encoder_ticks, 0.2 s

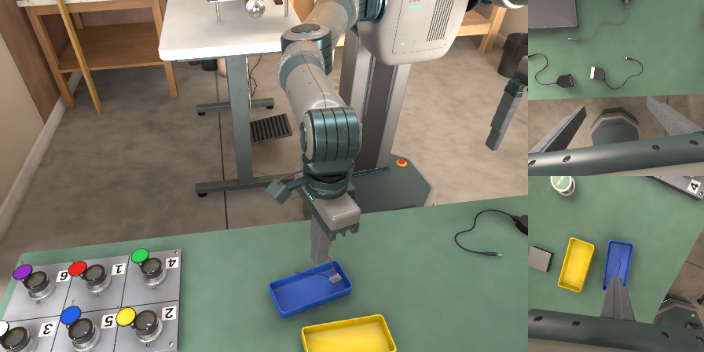R joints 95 38 -85 30 85 -96 75, 763 -554 116, 1 0 -100, -99 -13 -1, 0. L joints 103 -4 -84 57 -82 101 -117, 669 -104 219, 0 0 -100, 0 -100 0, 128. Torso joints 576. Camera 1156 -731 681, -73 15 -66, 23 97 -3
3124,2477,1077,2394,3020,955,2901,0,3222,1999,1091,2695,1119,3198,712,128,576

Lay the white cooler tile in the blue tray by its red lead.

3100,2501,1083,2402,3005,1013,2885,0,3222,1999,1091,2695,1119,3198,712,128,576
